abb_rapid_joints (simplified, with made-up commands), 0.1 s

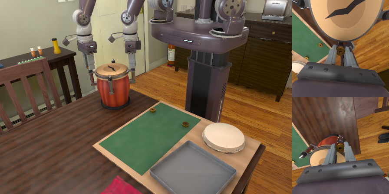R joints 11 37 23 90 0 29 170, 472 -268 214, 1 0 -100, 0 -100 0, 27. L joints -53 36 25 90 0 29 -169, 309 -139 212, -1 0 -100, -67 -74 0, 26. Torso joints 816. Base. Camera 893 633 597, -56 -65 -51, -75 66 -3
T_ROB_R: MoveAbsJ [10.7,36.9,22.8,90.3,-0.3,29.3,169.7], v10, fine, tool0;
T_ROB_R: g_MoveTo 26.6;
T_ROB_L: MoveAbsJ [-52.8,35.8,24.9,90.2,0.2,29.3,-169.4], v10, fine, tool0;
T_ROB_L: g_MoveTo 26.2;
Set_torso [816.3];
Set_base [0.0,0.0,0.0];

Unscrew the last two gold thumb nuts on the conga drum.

T_ROB_R: MoveAbsJ [10.6,36.9,22.9,90.4,-0.3,29.2,168.6], v10, fine, tool0;
T_ROB_R: g_MoveTo 0.0;
T_ROB_L: MoveAbsJ [-52.7,35.8,24.9,90.3,0.3,29.3,-168.5], v10, fine, tool0;
T_ROB_L: g_MoveTo 0.0;
